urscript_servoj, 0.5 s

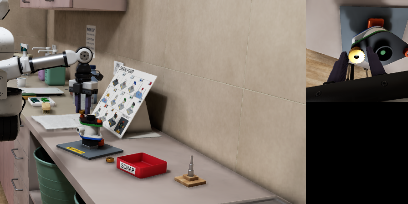R joints -90 105 73 104 71 102 -49, 621 265 1064, 1 0 -100, 50 -86 1, 36. Torso joints 615. Base. Camera -60 -1390 1434, 51 84 -18, 86 -51 6
servoj([-1.5624, 1.8355, 1.2745, 1.8075, 1.2373, 1.7726, -0.8495])
rq_move(170)
set_torso([0.615])
set_base([0.000, 0.000, 0.0000])

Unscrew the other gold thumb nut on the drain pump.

servoj([-1.5585, 1.8344, 1.2741, 1.8047, 1.2387, 1.7794, 0.2373])
